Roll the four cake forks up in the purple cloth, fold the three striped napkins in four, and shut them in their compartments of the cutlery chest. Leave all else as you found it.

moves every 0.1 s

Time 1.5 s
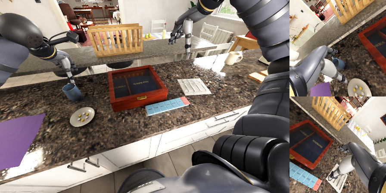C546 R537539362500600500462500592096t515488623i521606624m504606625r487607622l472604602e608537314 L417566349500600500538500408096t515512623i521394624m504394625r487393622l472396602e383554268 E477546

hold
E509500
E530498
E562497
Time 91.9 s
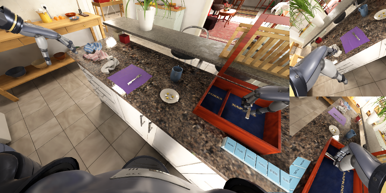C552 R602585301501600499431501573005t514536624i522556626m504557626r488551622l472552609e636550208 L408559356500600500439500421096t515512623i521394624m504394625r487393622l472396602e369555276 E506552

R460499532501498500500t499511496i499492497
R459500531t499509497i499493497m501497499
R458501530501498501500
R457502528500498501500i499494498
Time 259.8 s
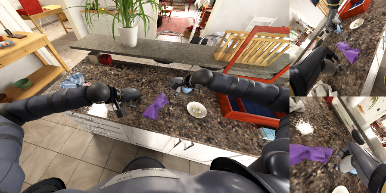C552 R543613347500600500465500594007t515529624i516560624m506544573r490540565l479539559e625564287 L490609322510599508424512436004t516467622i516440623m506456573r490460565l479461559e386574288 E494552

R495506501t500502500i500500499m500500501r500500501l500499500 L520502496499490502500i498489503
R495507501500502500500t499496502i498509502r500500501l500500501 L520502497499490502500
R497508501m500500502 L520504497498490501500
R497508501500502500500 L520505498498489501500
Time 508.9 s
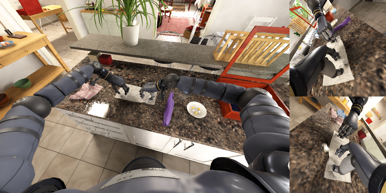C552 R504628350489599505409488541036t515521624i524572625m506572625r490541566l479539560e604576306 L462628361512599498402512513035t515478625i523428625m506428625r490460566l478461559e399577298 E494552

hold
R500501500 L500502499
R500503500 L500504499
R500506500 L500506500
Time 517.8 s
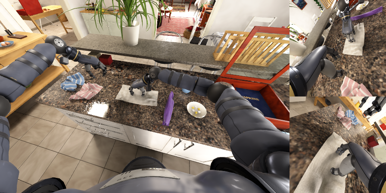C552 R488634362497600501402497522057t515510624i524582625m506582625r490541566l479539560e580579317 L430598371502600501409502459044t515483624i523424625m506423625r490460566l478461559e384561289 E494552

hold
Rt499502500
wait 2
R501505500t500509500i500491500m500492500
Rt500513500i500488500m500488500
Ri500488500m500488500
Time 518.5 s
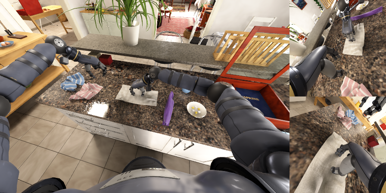C552 R488634362498600501402497522042t515516624i524573625m506573625r490541566l479539560e580579317 L430598371502600501409502459044t515483624i523424625m506423625r490460566l478461559e384561289 E494552

Rt500511500i500494500m500495500
Rt500505500
Ri499497500m500498500l500500499
Rt501507499i499494499m500495499r500500497l500500497
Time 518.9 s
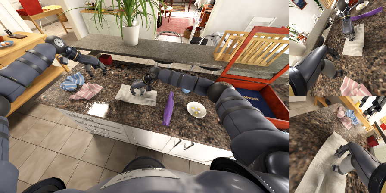C552 R488634362497600501402497522032t515521624i524568626m506569625r490541566l479539559e580579317 L430598371502600501409502459044t515483624i523424625m506423625r490460566l478461559e384561289 E494552

Rt501509498i499493498m500493498
Rt501509498m500494499r500500497
Rt501507499i500496500r500500497l501501498
Rm500498500l501501498
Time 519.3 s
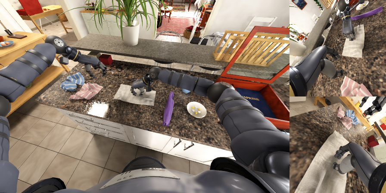C552 R488635362497600501402497522016t516531622i523562624m506563624r490541562l479540556e580580317 L430598371502600501409502459044t515483624i523424625m506423625r490460566l478461559e384561289 E494552

R500504500t500503500i500498500m500498500r500500497l501501498
R500505500i500498500m500497500r500500497l500500498
Rt500500501m500498500l500500498
R500506499t500498501r500501498
Rr500501500
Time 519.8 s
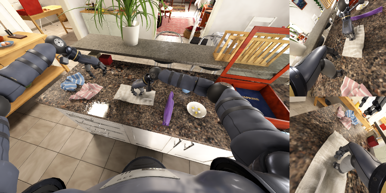C552 R488635362497600501402496522013t515532623i523559625m506560624r490541558l479540553e580580317 L430598371502600501409502459044t515483624i523424625m506423625r490460566l478461559e384561289 E494552

Rt500497501m500500501r500501501l500500501
Rr500500503l500500502
Ri500501501m500501501l500500503
Rt500497501r500499503
Rl501499502
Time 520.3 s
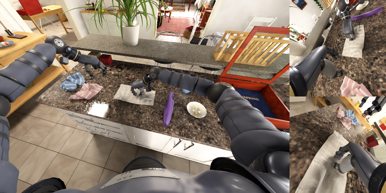C552 R488635362497600501402496522013t515531623i523559625m506561625r490541562l479540556e580580317 L430598371502600501409502459044t515483624i523424625m506423625r490460566l478461559e384561289 E494552

Ri501500500r500500502
Rl500499501
Rr500500501l500500501
hold
R500501500t500497501r500500501
R500503500
R500502500499500499500m500499500
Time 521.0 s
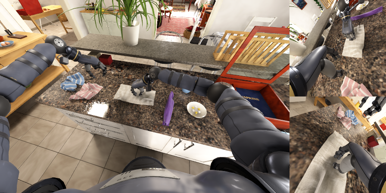C552 R488634362497600501402497522015t516530623i524559625m506561625r490541564l479539558e580580317 L430598371502600501409502459044t515483624i523424625m506423625r490460566l478461559e384561289 E494552

R501499499
R501497499499501499500
R500494500l500500501
R500493500500501499500t500498500i500507500m500506500r500500502l500500502
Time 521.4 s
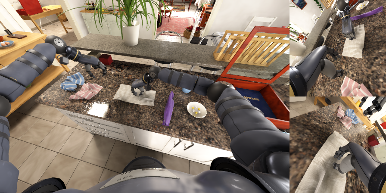C552 R488633362499600500403499523016t515529624i524559625m506560625r490541564l479539558e580579317 L430598371502600501409502459044t515483624i523424625m506423625r490460566l478461559e384561289 E494552

R499494500500500499500t500497500i500508500m500507500
R500497500r500499501
R500499500
hold
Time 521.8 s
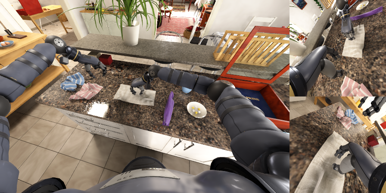C552 R488632362499600500403500523026t515526624i524567625m506567625r490540566l478539560e580578318 L430598371502600501409502459044t515483624i523424625m506423625r490460566l478461559e384561289 E494552

Rt500494500i500507500m500507500
Rt500486500i500515500m500515500
R499500500t500484500i500516500m500516500
R498499500
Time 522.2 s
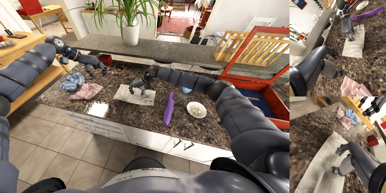C552 R488632362499600500403500523054t515513624i524582625m506582625r490540566l479539560e580578318 L430598371502600501409502459044t515483624i523424625m506423625r490460566l478461559e384561289 E494552

R498499500
R498499501
hold
R498499500
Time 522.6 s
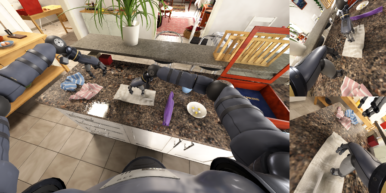C552 R487631362499600500403500523060t515509624i524584625m506584625r490540566l479539560e579578318 L430598371502600501409502459044t515483624i523424625m506423625r490460566l478461559e384561289 E494552

R498499500
R498499500
R498499500
R498499501
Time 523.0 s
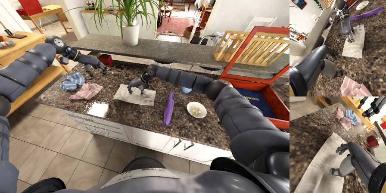C552 R486631362499600500403500523060t515509624i524584625m506584625r490540566l479539560e578577318 L430598371502600501409502459044t515483624i523424625m506423625r490460566l478461559e384561289 E494552

hold
R498499500
R498499500
R498499500
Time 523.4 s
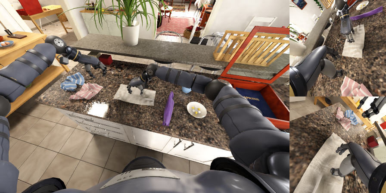C552 R485631363500600500403500523060t515509624i524584625m506584625r490540566l479539560e577577319 L430598371502600501409502459044t515483624i523424625m506423625r490460566l478461559e384561289 E494552

R498499500
R498499500
R498499500
R498499500
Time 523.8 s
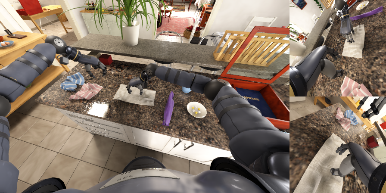C552 R484630363499600500403500523060t515509624i524584625m506584625r490540566l479539560e577577319 L430598371502600501409502459044t515483624i523424625m506423625r490460566l478461559e384561289 E494552

R498499501
hold
R499499500501500501500
hold
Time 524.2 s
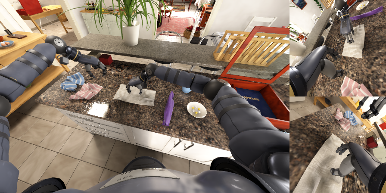C552 R484630363499600500403499523060t515509624i524584625m506584625r490540566l479539560e576577319 L430598371502600501409502459044t515483624i523424625m506423625r490460566l478461559e384561289 E494552

hold
R500501500
R500502500
R500503499500501499500
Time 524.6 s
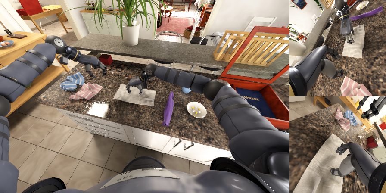C552 R484630363499600500403499523060t515509624i524584625m506584625r490540566l479539560e576577319 L430598371502600501409502459044t515483624i523424625m506423625r490460566l478461559e384561289 E494552

R500503499
R500503499
R500503500
R500502500
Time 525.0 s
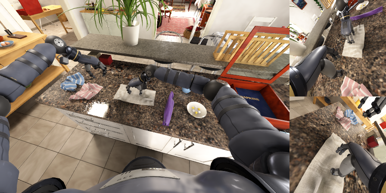C552 R483632363500600500403499524060t515509624i524584625m506584625r490540566l479539560e576578319 L430598371502600501409502459044t515483624i523424625m506423625r490460566l478461559e384561289 E494552

R500502500499500500500
hold
hold
hold
R501501500
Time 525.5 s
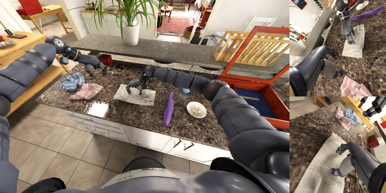C552 R483632363500600500403500524060t515509624i524584625m506584625r490540566l479539560e576578319 L430598371502600501409502459044t515483624i523424625m506423625r490460566l478461559e384561289 E494552

R501504500
R500506500
R500506500
R500506500
